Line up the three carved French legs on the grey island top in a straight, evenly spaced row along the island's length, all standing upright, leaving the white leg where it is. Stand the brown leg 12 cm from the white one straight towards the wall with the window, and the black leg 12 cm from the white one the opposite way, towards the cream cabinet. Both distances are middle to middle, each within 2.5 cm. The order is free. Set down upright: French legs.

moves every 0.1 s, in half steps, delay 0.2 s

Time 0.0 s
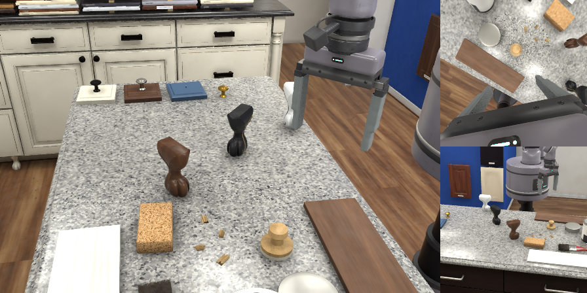C530 R550589410500600500417500556110e609477441

hold
R489502503498502501500
R472506512495504503500
R454512522490506506500
R439514531487508509500
R428514536487508511500
R416516540485510513500
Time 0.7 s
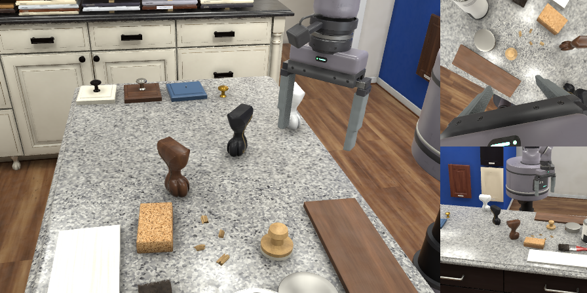C530 R543591413497600495420501559110e606479444

R412516542484510515500
R411512544484510515500
R411510546484512515500
R411508546486512517500
R411506546486510517500
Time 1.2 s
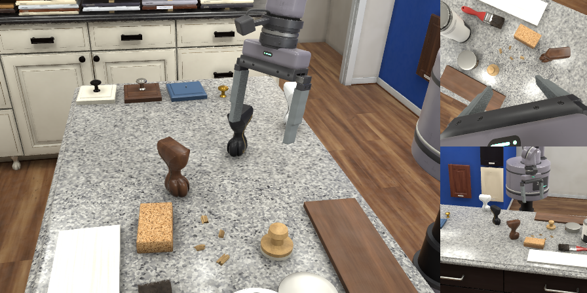C530 R520594424485597482425501566110e597486453

R410506548486510517500
R412508549486510515500
R413512547486510515500
R428522536490508514500
R455532518494506509500
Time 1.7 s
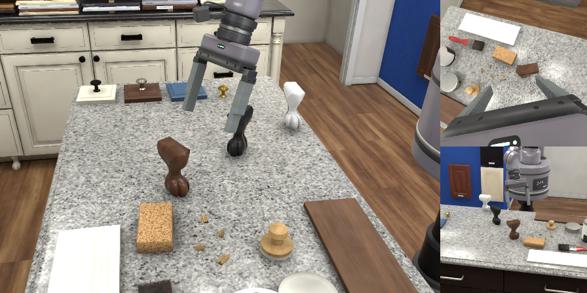C530 R496597438471591472432501573110e588497463

R478526505497504505500
R492512500
hold
hold
R497506497
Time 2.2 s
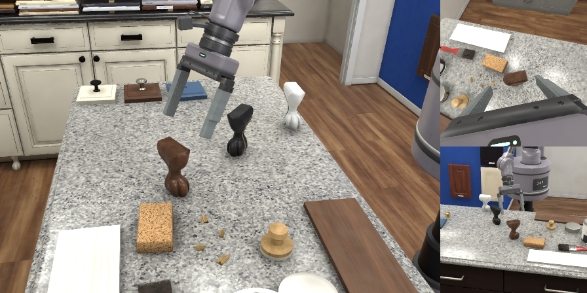C530 R487602442465589469435500576110e583507467

R488532491
R479560483
R471574476
R471574475500500502490
R476560480
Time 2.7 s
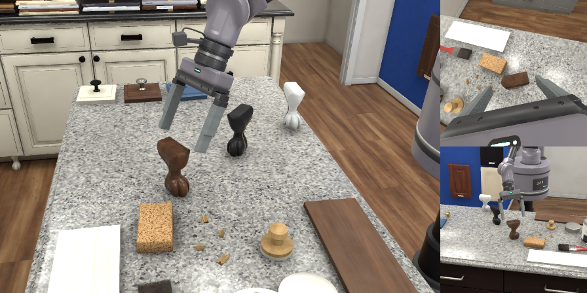C530 R483613438466589469434500576110e579520465

R483542486
R492522492
hold
R498502500
R498500500500500500474
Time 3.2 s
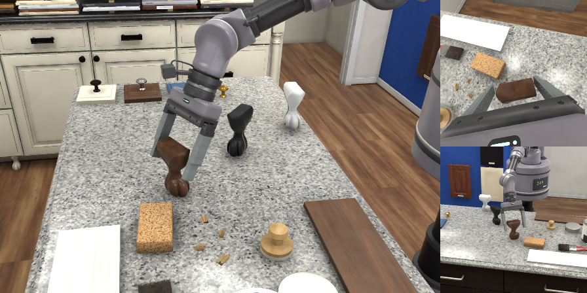C530 R479623435465588469434500575100e578534463

hold
hold
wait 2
R500502500500500500497
hold
hold
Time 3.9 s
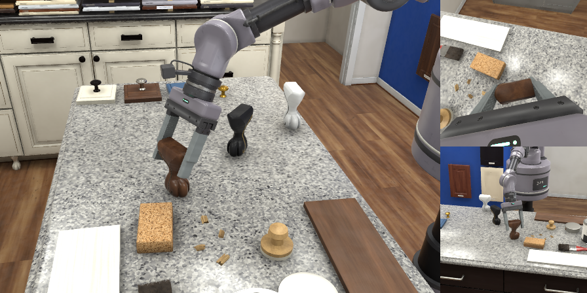C530 R479623435465588469434500575077e578535463

R500484500
R504466499500502500500
R525454498499504494500
R552456496499508487500
R576472494497514485500
R592490493496518483500
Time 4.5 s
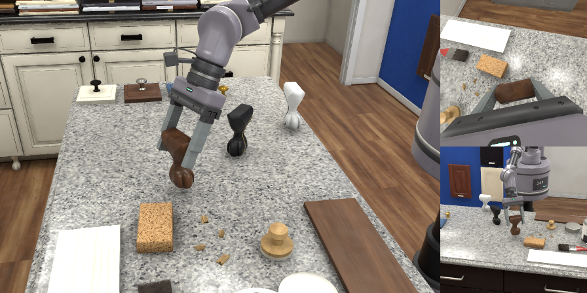C530 R485615434467590470437503578077e579520462

R601498498496524483500
R602502502498528483500
R597502509499532487500
R588500517500534492500
R580500527501534494500
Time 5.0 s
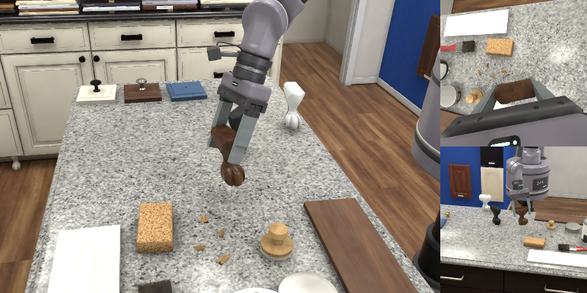C530 R511614434471592474460513591077e588496460

R572502534501534496500
R564502542503534497500
R558502549504536499500
R555502554506536501500
R553502562506534501500
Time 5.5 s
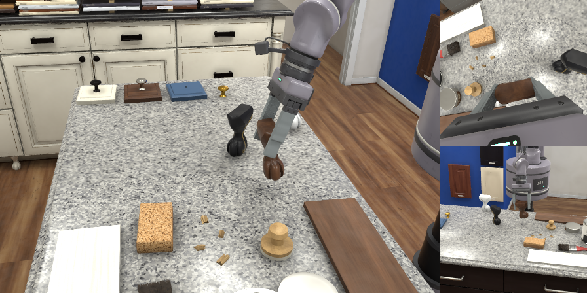C530 R529613444465593486492512599077e597484461

R552502568508534502500
R550504574507534504500
R549504578509536504500
R549502580509536504500
R546500583509534504500
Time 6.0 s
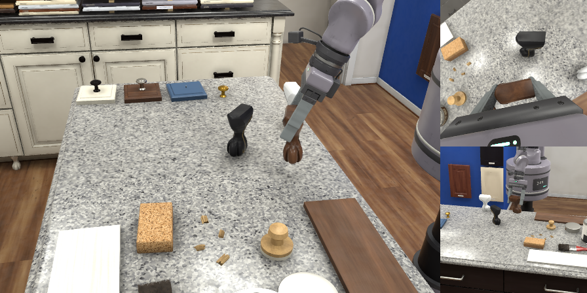C530 R543613462460592504524507597077e602477464

R545500585511534505500
R541502578511532505500
R535506566509526504500
R524518547508518502500
R512528528504512501500
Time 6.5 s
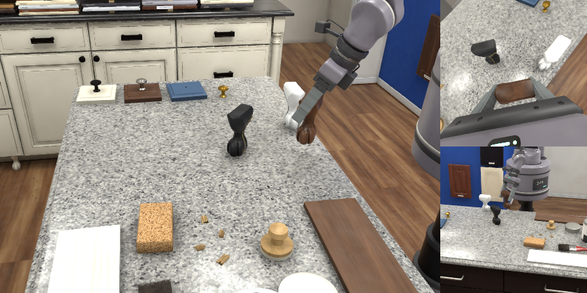C530 R554613483460589522551502586077e604475469

R505520512
hold
R502500500502500500500
hold
hold
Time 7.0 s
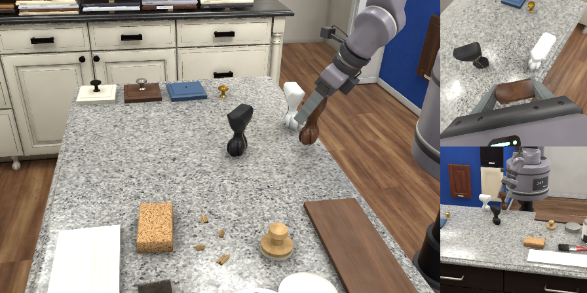C530 R556617486461588526555500583077e600479469

R500514500
R501526502
R500526502
R500518500
R502512499
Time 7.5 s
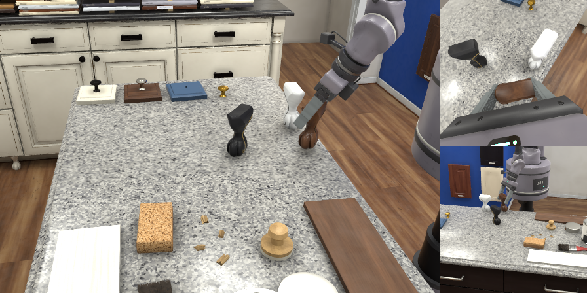C530 R556621487461588526555500583077e597482469

R502508500500500500512
R500504500
hold
hold
hold
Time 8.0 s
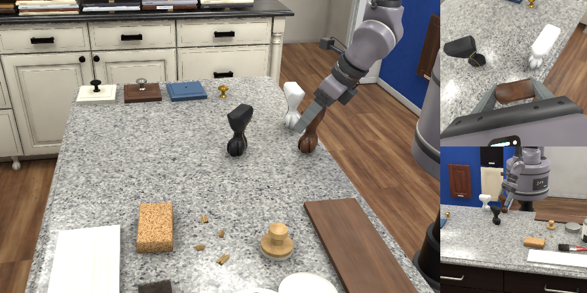C530 R556623487461588526555500583088e596484469

hold
hold
hold
R507482498
R514464493
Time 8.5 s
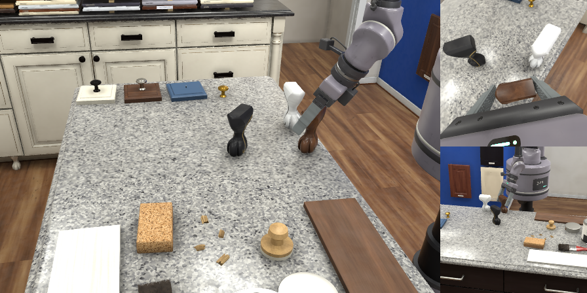C530 R556623487461588526555500583089e596484469

R520446486
R521434482
R516424475496500499500
R505422464491498502522
R475438451483494504500
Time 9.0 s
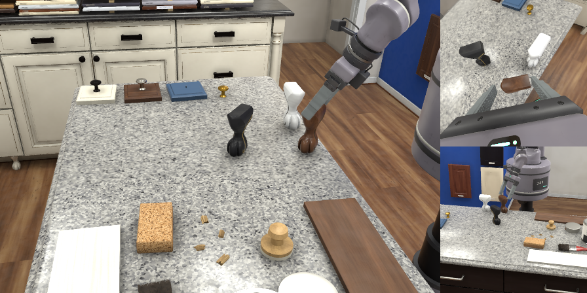C530 R561607482461588525555501583089e610470467

R445458439474492504500
R425474435473490502500
R419482433471486499500
R419486435470482495500
R422488446474482488500
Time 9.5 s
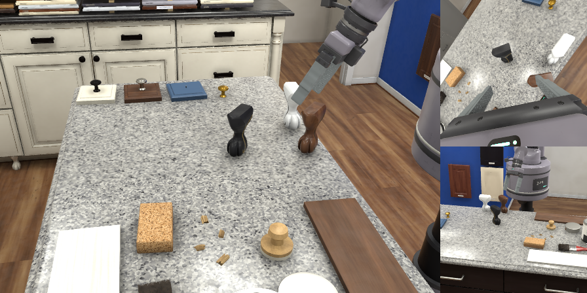C530 R547597466457590503548520585110e616466467

R427488468484484480500
R437494495493488476500
R444500526504494474500
R446502553514498475500
R446506569521506480500
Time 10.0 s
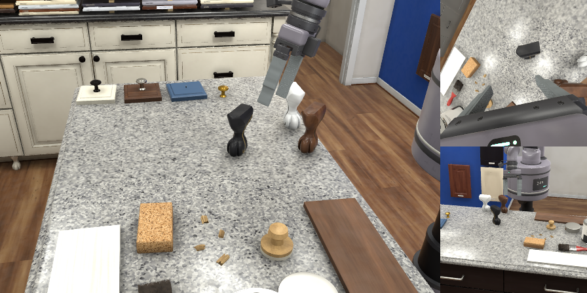C530 R529595462475596489542521588110e604475470

R449510574524510485500
R464522555520508493500
R478532530513506499500
R491522512
R497508503
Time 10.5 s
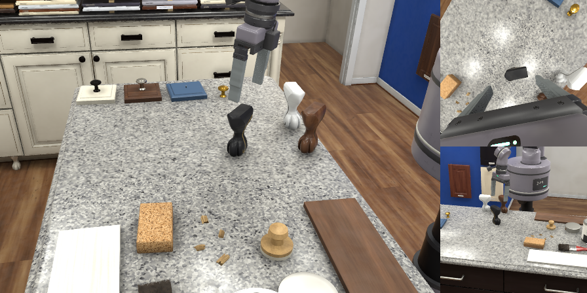C530 R518600477488599506549501587110e593488472

R500502500502500500500
hold
hold
R497534505500498500500
R493568511500496500500
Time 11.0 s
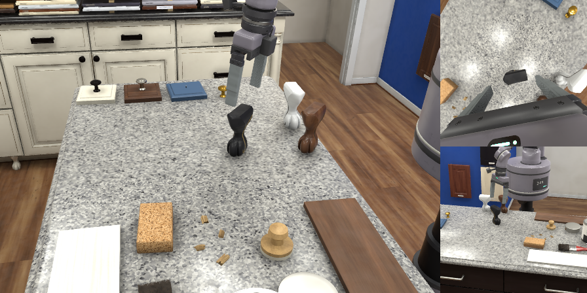C530 R517601477488599507549500587110e592489472

R489584510
R490582508500498502490
R493568504
R495550505500500502500
R495528503
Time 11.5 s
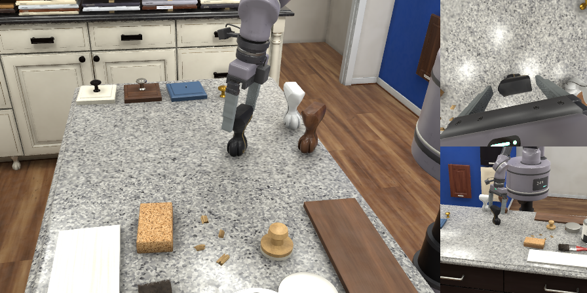C530 R515621480488599507547500588100e585502473

R498510500
hold
R500500500500500500474
hold
hold
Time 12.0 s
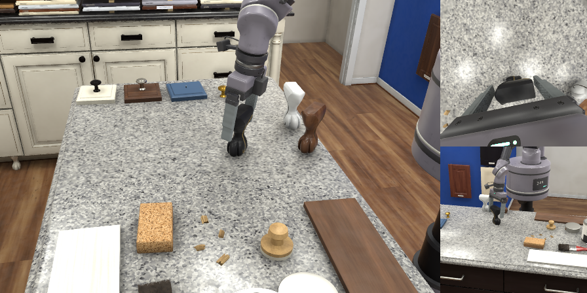C530 R515624480488599507547500588079e584505474

hold
hold
R500500500500500500497
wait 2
R500484500
R499466506
R496452524500504500500
R494450544500508500500
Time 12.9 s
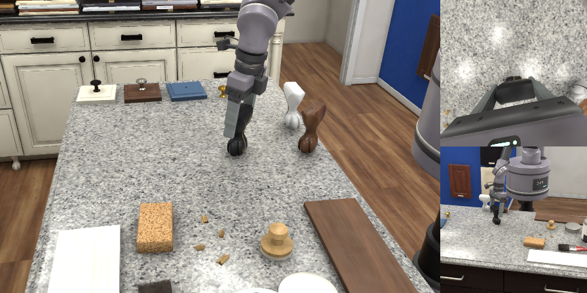C530 R514623480488599506547500588077e584504474

R489462569500512500500
R491478588500516500500
R497490596500518500500
R507496598502520500500
R518498595502520499500
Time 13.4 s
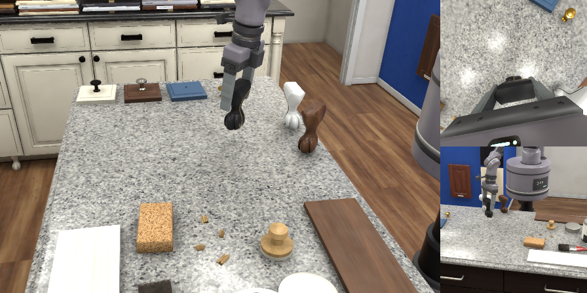C530 R513612495488599507555501584077e586500481

R527498593500520498500
R536498589500520500500
R548500584502520500500
R557500578502520500500
R565500571502520500500
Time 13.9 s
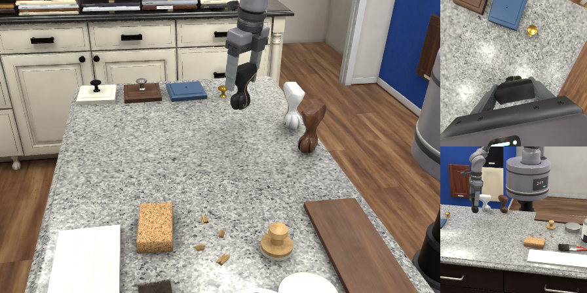C530 R520612523490599509571501570077e591499497

R573502565500520498500
R577504558500518498500
R573508546500516498500
R564514534500512498500
R542522520502508499500
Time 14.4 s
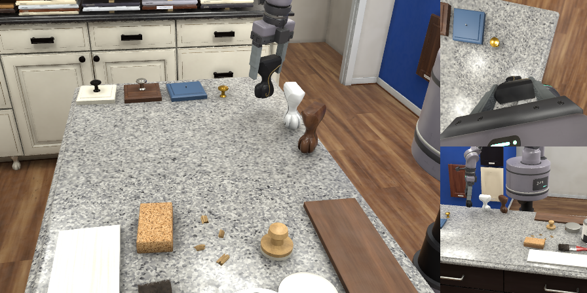C530 R540613541492599511583501556077e599492506

R522528511
R507518504500502500500
hold
R502500499
hold
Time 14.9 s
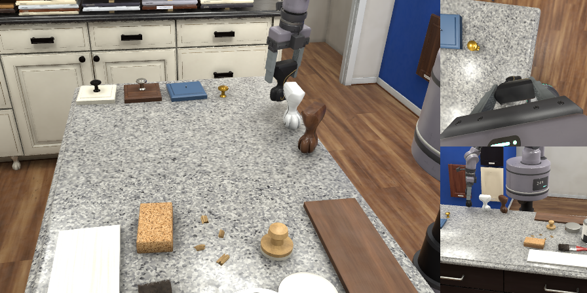C530 R548618546492599512586500552077e600493509

R500502500
R498512500
R498524500
R500526498
R500518500
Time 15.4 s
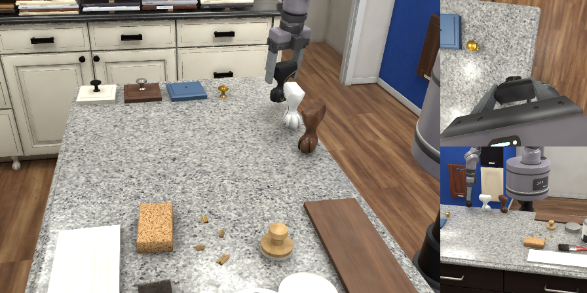C530 R548620545493599512586500552077e599495510

R500512500
R500508500500500500511
hold
hold
hold
